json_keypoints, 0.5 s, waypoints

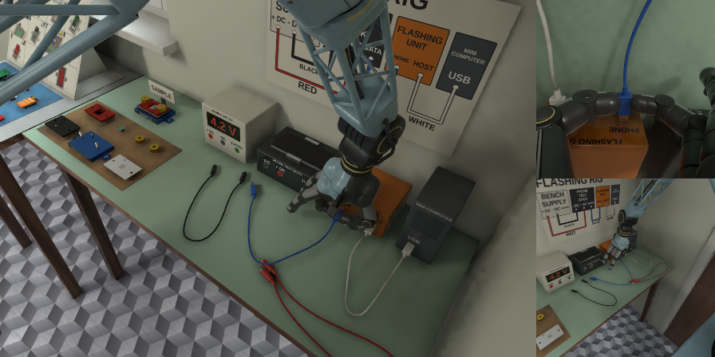R 754 -183 32, 6 12 -99, -24 96 10, 9, tips 0 -18 157, 30 94 176, 0 15 159, -30 95 176. Camera 248 -457 676, 52 50 -69, 71 -70 3
{"arm": {"points": [746.6, -196.9, 150.7, 757.2, -196.9, 30.2, 750.0, -168.7, 33.2], "thumb": [0.0, -18.0, 157.5], "index": [30.3, 94.4, 176.3], "middle": [0.0, 14.5, 158.9], "ring": [-30.3, 94.8, 176.5]}}

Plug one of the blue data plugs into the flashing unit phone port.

{"arm": {"points": [754.7, -195.2, 151.6, 764.2, -190.7, 31.6, 759.4, -171.4, 33.6], "thumb": [0.0, -3.2, 148.3], "index": [30.3, 94.5, 176.2], "middle": [0.0, -6.6, 146.1]}}
